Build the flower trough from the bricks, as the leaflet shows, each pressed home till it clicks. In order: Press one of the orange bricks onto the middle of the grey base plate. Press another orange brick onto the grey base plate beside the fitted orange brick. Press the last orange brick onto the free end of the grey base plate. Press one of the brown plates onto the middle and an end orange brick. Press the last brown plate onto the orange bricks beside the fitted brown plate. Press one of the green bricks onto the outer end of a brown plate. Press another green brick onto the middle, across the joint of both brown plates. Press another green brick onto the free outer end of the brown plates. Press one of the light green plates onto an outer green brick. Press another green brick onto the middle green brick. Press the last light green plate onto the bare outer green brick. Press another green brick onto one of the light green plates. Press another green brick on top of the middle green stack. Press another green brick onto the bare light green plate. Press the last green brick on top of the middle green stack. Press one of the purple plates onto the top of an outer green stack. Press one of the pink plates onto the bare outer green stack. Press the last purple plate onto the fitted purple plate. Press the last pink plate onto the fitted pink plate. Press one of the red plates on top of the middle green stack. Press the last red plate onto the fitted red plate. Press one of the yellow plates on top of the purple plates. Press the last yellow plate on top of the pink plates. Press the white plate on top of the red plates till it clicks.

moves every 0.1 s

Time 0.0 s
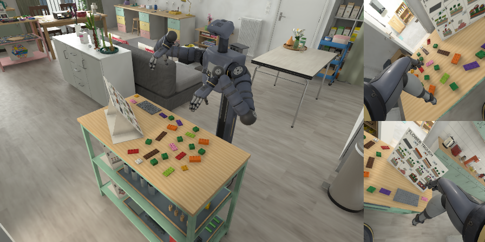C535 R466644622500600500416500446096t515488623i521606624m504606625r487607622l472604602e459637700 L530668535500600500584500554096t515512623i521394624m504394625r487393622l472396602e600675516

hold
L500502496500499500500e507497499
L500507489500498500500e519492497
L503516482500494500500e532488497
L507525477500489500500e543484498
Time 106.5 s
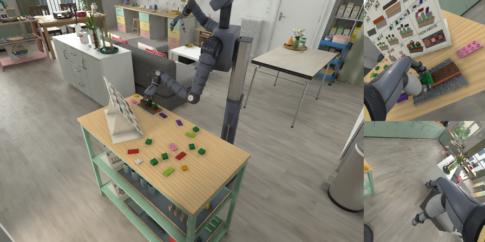C535 R495606732500600500408500539096t515488623i521606624m504606625r487607622l472604602e555599782 L444710615499600500567500574026t514475624i523435626m505434624r490457556l478458551e525683587

L500496500t500501500i500499500m500499500
L500490499t500502500i500497500m499498500
L499481494t500502500i500497500m499497500
L498477485500499500500t500505499i500494500m500494500r500501501l500501501
L497480469500498500500t501509500i500489500m501489501r500503503l500500503
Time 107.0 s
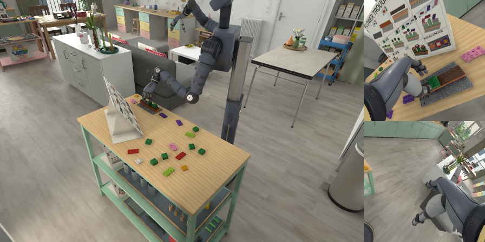C535 R495606732500600500408500539096t515488623i521606624m504606625r487607622l472604602e555599782 L444702610500600500567500575037t514481624i523429626m505428625r490458557l478458552e523682586

L496485453500496500500t501506500i500491500m501492501r500502506l500501504
L498491446500495499500l501502506e506492470
L499493445500494500500m501499500r500500503e508492470
L502495445500493500500r500500502l500500502e512493473
L506497445500491500500r500500502l500500502e514494477
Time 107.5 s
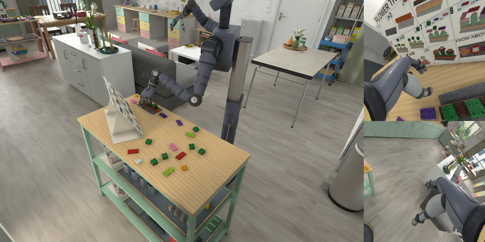C535 R495606732500600500408500538096t515488623i521606624m504606625r487607622l472604602e555599782 L444698581500600501558499582049t515485624i524422626m506422625r490460563l478460558e527678571

L510498446500490500500t500499500r500500502e517494479
L514499447499489500500r500500502
L518500448499488500500r500500502l501501501
L521501449500487500500
L524501450500486500500
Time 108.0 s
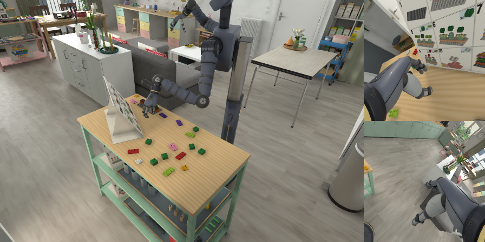C535 R495606732500600500408500538096t515488623i521606624m504606625r487607622l472604602e555599782 L452698555500600501541499591048t515485624i524422626m506422625r490460566l479461560e538676563

L527502452499486500500
L528503453499485500500e522496491
L528504452499484499500e519496492
L528504451499484499500e515497494
L527505452500483500500e512498495
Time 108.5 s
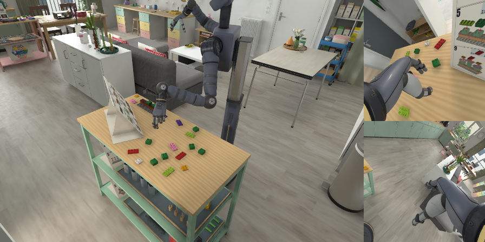C535 R495606732500600500408500539096t515488623i521606624m504606625r487607622l472604602e555599782 L469699527500600501511499599048t515485624i524422626m506422625r490460566l479461560e549674559

L524505451500483500500e507497495
L521505450499483500500e501495494
L517506448499483499500e495494492
L515507447499482499500e489493490
L512508447500482500500e484491488
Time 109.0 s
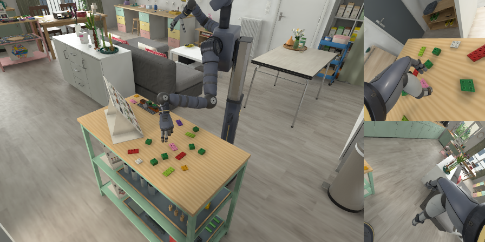C535 R495606732500600500408500539096t515488623i521606624m504606625r487607622l472604602e555599782 L479702502500600501481499598048t515485624i524422626m506422625r490460566l479461560e548672555

L508508448499483500500
L505509454499487500500
L503510462499491500500
L501512478
L500513492499499500500
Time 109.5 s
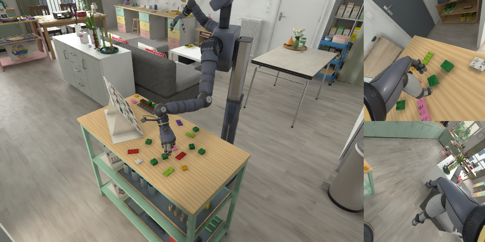C535 R495606732500600500408500538096t515488623i521606624m504606625r487607622l472604602e555599782 L482709480500600501461499592048t515485624i524422626m506422625r490460566l479461560e539667549

L500509499
hold
hold
hold
L499505500
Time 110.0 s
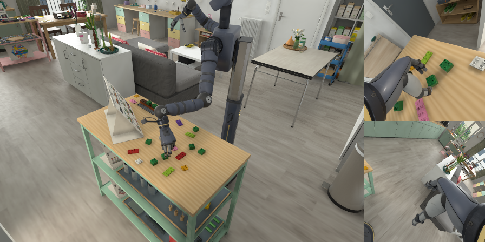C535 R495606732500600500408500539096t515488623i521606624m504606625r487607622l472604602e555599782 L482710480500600500461500592048t515485624i524422626m506422625r490460566l479461560e539667550

L499510500
L499513500
L499514500
L499511501499500500500
L500507501
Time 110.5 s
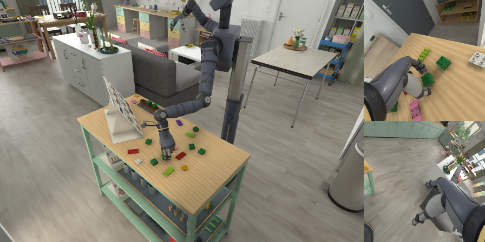C535 R495606732500600500408500538096t515488623i521606624m504606625r487607622l472604602e555599782 L482717480500600500461500592048t515485624i524422626m506422625r490460566l479461560e538668551

L500504500
hold
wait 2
Lt500495500i500505500m500505500
hold
Li500505500m500505500
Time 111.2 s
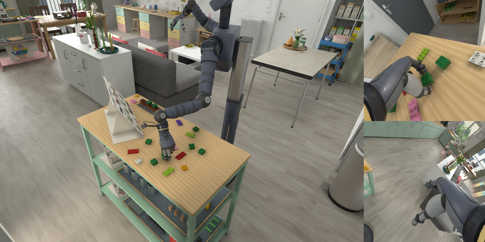C535 R495606732500600500408500539096t515488623i521606624m504606625r487607622l472604602e555599782 L482718480500600500461500592041t515481624i524425626m506425625r490460566l479461560e538668551

Lt500496500i500506500m500505500
Li500505500m500505500
Lt500497500i500506500m500505500
Lt500496500i500506500m500505500
Lt500496500i500506500m500505500
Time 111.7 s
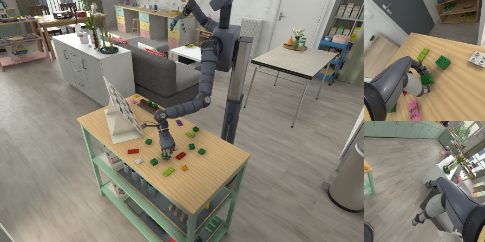C535 R495606732500600500408500539096t515488623i521606624m504606625r487607622l472604602e555599782 L482718480500600500461500592030t515478624i524432626m506432625r490460566l479461560e538668551

Lt501500500i500502500m500501500
Lt501491498i499505498m500504498r500500499l500500499
Lt502481495i499509497m500507497r500500497l500500497
Lt502474492i498512496m500510495l501500497
Lt502476493r500500497
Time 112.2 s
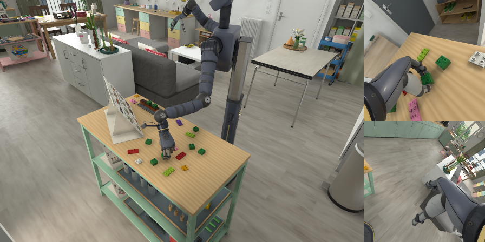C535 R495606732500600500408500539096t515488623i521606624m504606625r487607622l472604602e555599782 L482718480500600500461500592026t515476624i524435625m507434625r490460563l479461558e538668551

Lt502476493i498513496m499511496r500500497l501499497
hold
Lr500500497l500500498
Lr500500497l500500498
L500495500
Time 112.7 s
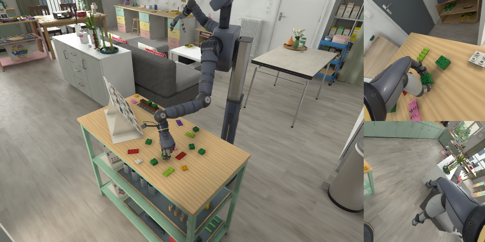C535 R495606732500600500408500539096t515488623i521606624m504606625r487607622l472604602e555599782 L482718480500600500461500592026t515476624i523435625m506435625r491460559l479461554e538668551

L500487501r500499498l500499498
L498482510
L494482524500502500500e507504503
L489485538500505500500r499499499l500499499e509507508
L486489546501507500500e508510512
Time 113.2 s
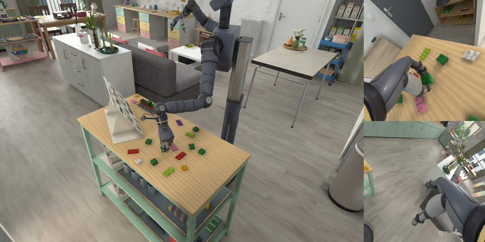C535 R495606732500600500408500539096t515488623i521606624m504606625r487607622l472604602e555599782 L480710487500600499463501593026t515476624i523435625m506435625r491459557l479460552e541670553

L485492550501509500500
L484494551500510499500r500498499l500499499
L482495551500510499500
L481495550501511500500
L480495550501512500500e498506510
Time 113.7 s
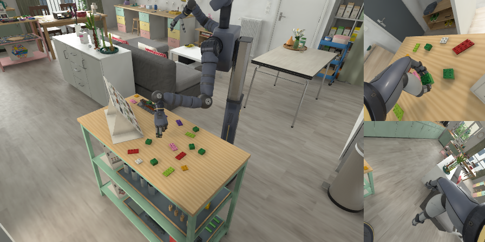C535 R495606732500600500408500539096t515488623i521606624m504606625r487607622l472604602e555599782 L469706516500600499482501598026t515476624i523435625m506435625r490457556l478458551e542675560

L480497550501513500500e496504508
L479497549501513500500
L478497549501514500500
L478497549501514500500
L477498548500514500500
